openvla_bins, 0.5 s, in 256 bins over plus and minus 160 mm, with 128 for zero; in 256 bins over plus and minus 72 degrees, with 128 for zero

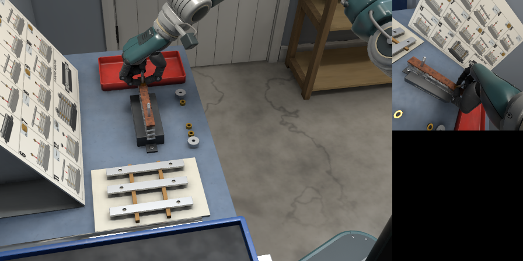R -122 -105 1088, -5 70 71, -98 12 -18, 1, tips 18 34 106, 19 58 108, 6 44 65, -10 40 58, -22 40 53. Camera 782, 5 -70 -72

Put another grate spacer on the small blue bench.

139 99 97 128 128 128 0 128 128 128 128 128 128 128 128 127 128 129 127 128 128 127
